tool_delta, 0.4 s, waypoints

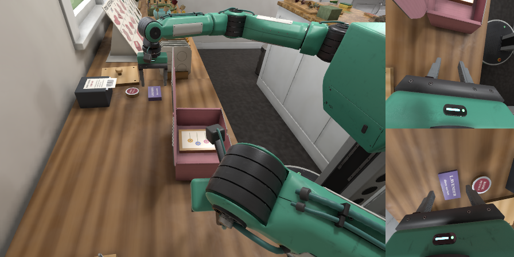R -139 446 772, -1 100 -1, -99 -1 -17, 80. L 67 391 219, -1 91 41, 100 -2 7, 44. Base. Camera 1310, 3 67 74, 100 -5 0

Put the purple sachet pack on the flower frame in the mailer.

R494500550501500499463 L500500500 B500500500
